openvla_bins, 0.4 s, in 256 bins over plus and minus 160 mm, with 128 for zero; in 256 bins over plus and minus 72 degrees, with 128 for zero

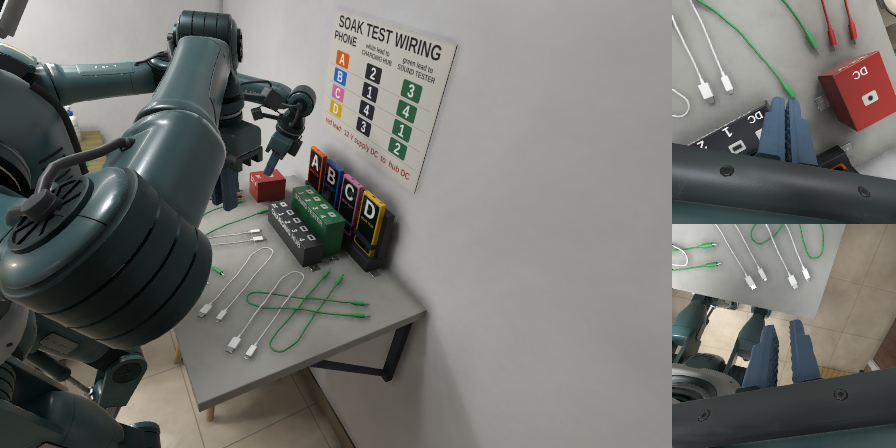R -162 -37 550, -10 79 60, 83 40 -39, 13. L -177 -143 1002, -47 70 54, 16 -53 83, 2. Base. Camera 606, 14 -82 -55

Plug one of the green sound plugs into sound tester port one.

128 128 128 128 128 128 29 109 147 138 133 123 81 93 128 128 128
